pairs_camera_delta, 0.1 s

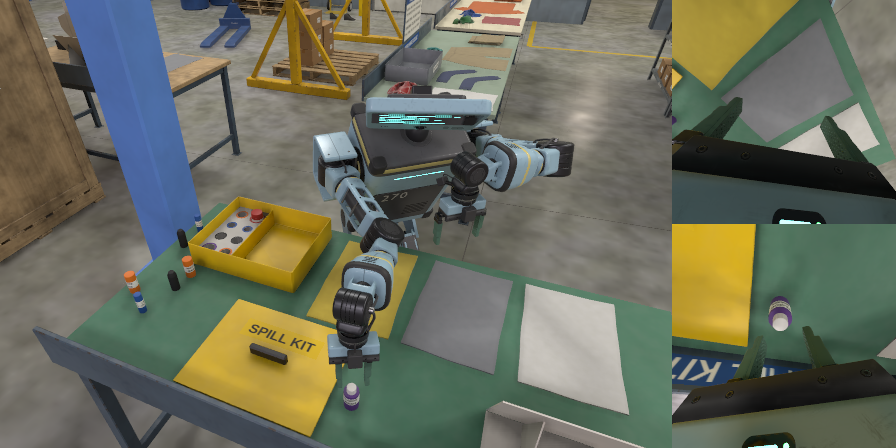R 40 360 1014, 2 90 44, 100 -5 6, 51. L 333 32 1216, 1 81 59, 96 -18 23, 110. Base. Camera 996, -1 -81 -59

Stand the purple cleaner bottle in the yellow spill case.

R: position x=-2 y=+4 z=+5 rotation rx=-0.1 ry=+0.0 rz=+0.0 grip=-4 | L: position x=+0 y=+0 z=+0 | base forward=+0 left=+0 turn_left=+0.0
